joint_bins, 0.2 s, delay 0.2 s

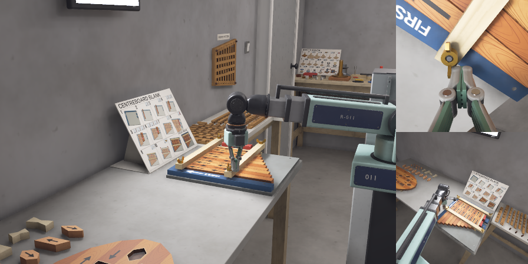R joints 71 95 37 37 0 -94 71, 220 -506 941, 0 -1 -100, -61 79 0, 0. Torso joints 634. Base. Camera 1554 -31 1440, -88 -41 -26, -42 91 0

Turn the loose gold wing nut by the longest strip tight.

134 128 132 132 128 128 122 0 128 128 128 128
